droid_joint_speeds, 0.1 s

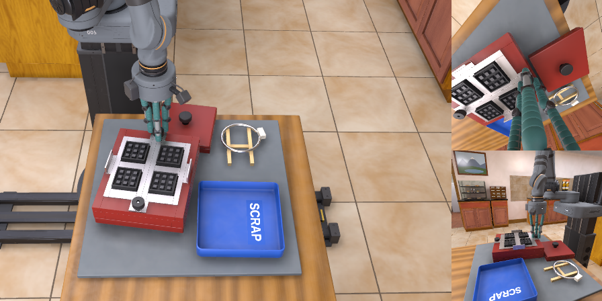R joints 13 -57 28 134 -4 21 124, 406 157 955, 0 1 -100, -100 -7 0, 27. Torso joints 846. Base. Camera 1354 246 1895, -68 6 -73, 4 100 5

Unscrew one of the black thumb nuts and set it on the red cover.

[0.06, -0.12, 0.02, -0.05, -0.06, 0.07, -1.93, 0.85, 0.000, 0.000, 0.000, 0.00]
